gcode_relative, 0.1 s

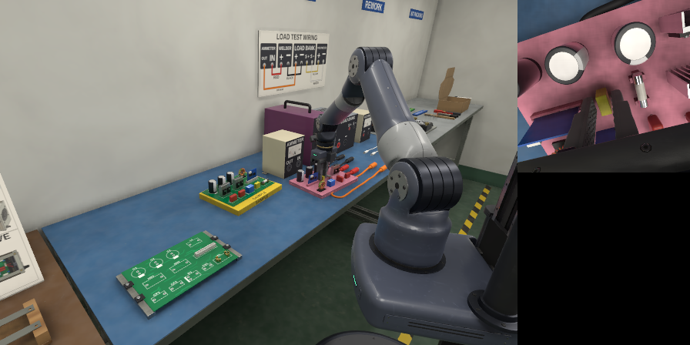R 259 -514 37, 0 -1 -100, -60 -80 1, 21. Base. Camera 285 620 540, 19 -89 -41, -98 -21 1

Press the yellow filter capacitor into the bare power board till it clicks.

G91 G1 X0.2 Y0.2 Z-1.4
